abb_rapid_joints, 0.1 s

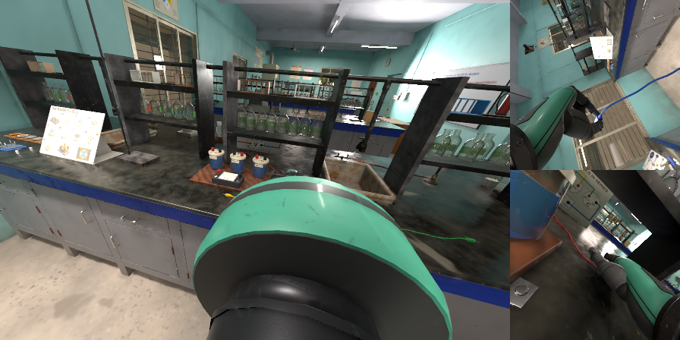R joints -3 55 78 29 7 -22 12, 57 -975 -15, 0 -42 -91, 1 -91 42, 0, tips 64 96 80, 23 80 105, 5 84 111, -14 78 106, -31 69 91. L joints 87 31 -37 104 45 -81 -45, 586 128 490, 88 32 -34, -34 94 0, 1, tips 15 -35 124, 16 -58 125, 7 -45 64, -10 -42 57, -22 -42 52. Torso joints 288. Base. Head -75 26. Camera 61 -88 492, 20 -87 -45, -96 -26 8
T_ROB_R: MoveAbsJ [-2.8,55.0,78.3,29.5,6.8,-22.1,11.6], vmax, fine, tool0;
T_ROB_R: g_MoveTo 0.0;
T_ROB_R: Set_thumb [64.3,95.7,79.9];
T_ROB_R: Set_index [23.3,80.3,105.0];
T_ROB_R: Set_middle [4.7,84.5,110.8];
T_ROB_R: Set_ring [-13.6,78.2,105.5];
T_ROB_R: Set_little [-31.5,68.6,91.1];
T_ROB_L: MoveAbsJ [87.5,31.4,-36.7,103.9,45.1,-80.8,-45.5], vmax, fine, tool0;
T_ROB_L: g_MoveTo 1.4;
T_ROB_L: Set_thumb [15.3,-34.9,124.0];
T_ROB_L: Set_index [15.9,-57.6,125.4];
T_ROB_L: Set_middle [6.8,-45.1,63.9];
T_ROB_L: Set_ring [-9.9,-42.2,57.3];
T_ROB_L: Set_little [-21.8,-41.6,51.8];
Set_torso [287.8];
Set_base [0.0,0.0,0.0];
Set_head [-74.9,26.0];

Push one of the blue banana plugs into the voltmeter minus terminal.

T_ROB_R: MoveAbsJ [-2.9,54.9,78.4,29.9,6.9,-22.4,11.6], vmax, fine, tool0;
T_ROB_R: Set_thumb [64.1,95.8,79.9];
T_ROB_R: Set_index [23.3,80.2,105.0];
T_ROB_R: Set_middle [4.0,84.1,111.2];
T_ROB_R: Set_ring [-13.6,78.1,105.5];
T_ROB_R: Set_little [-31.5,68.5,91.0];
T_ROB_L: g_MoveTo 0.0;
T_ROB_L: Set_thumb [16.1,-42.2,122.0];
T_ROB_L: Set_index [17.0,-50.8,123.2];
T_ROB_L: Set_middle [6.6,-45.1,63.3];
T_ROB_L: Set_ring [-10.0,-42.2,57.2];
T_ROB_L: Set_little [-21.3,-41.3,51.3];
Set_base [0.0,0.2,0.0];
Set_head [-74.8,26.0];
